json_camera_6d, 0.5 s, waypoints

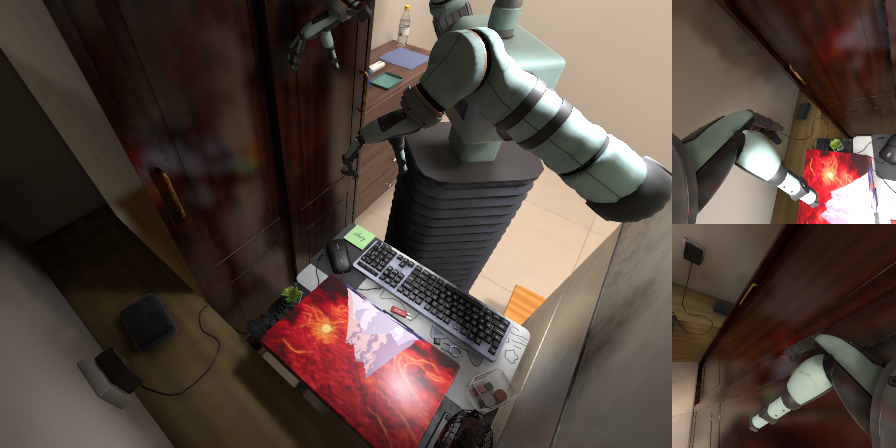R -49 -369 770, -2 67 74, -100 5 -8, 81, tips 13 -10 103, 18 89 104, 3 90 105. L 64 -92 555, -2 67 74, 100 -6 7, 78, tips 13 10 103, 16 -89 104, 3 -73 103. Camera 836, 2 -67 -74
{"right": {"position": [-0.049, -0.369, 0.770], "rotation": [0.091, 0.741, -0.665, -0.996, 0.055, -0.076], "gripper": 0.081, "thumb": [0.013, -0.010, 0.103], "index": [0.018, 0.089, 0.104], "middle": [0.003, 0.090, 0.105]}, "left": {"position": [0.064, -0.092, 0.555], "rotation": [-0.092, -0.742, 0.664, 0.996, -0.056, 0.075], "gripper": 0.078, "thumb": [0.013, 0.010, 0.103], "index": [0.016, -0.089, 0.104], "middle": [0.003, -0.073, 0.103]}}

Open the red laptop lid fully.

{"right": {"position": [-0.049, -0.369, 0.770], "rotation": [0.091, 0.740, -0.666, -0.996, 0.054, -0.077], "gripper": 0.081, "thumb": [0.013, -0.010, 0.103], "index": [0.018, 0.089, 0.104], "middle": [0.003, 0.090, 0.105]}, "left": {"position": [0.064, -0.092, 0.555], "rotation": [-0.092, -0.741, 0.665, 0.996, -0.055, 0.076], "gripper": 0.061, "thumb": [0.013, 0.010, 0.103], "index": [0.013, -0.089, 0.104], "middle": [0.005, -0.035, 0.064]}}
